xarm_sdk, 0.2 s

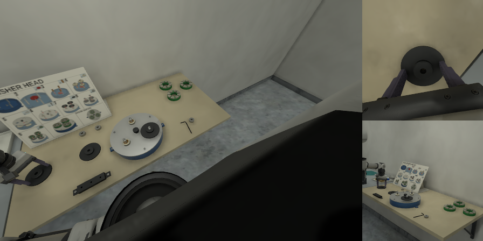R 678 480 19, 0 0 -100, -68 73 0, 74. Base. Camera 236 -35 602, 54 -29 -79, -47 -88 0
arm.set_servo_cartesian([678.1, 480.3, 19.2, -179.9, 0.0, -136.8])
arm.set_gripper_position(572)
base.move(0.0, 0.0, 0.0)

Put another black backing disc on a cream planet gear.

arm.set_servo_cartesian([677.2, 480.8, 19.3, -179.9, 0.0, -136.7])
arm.set_gripper_position(263)
base.move(0.1, -0.1, 0.0)
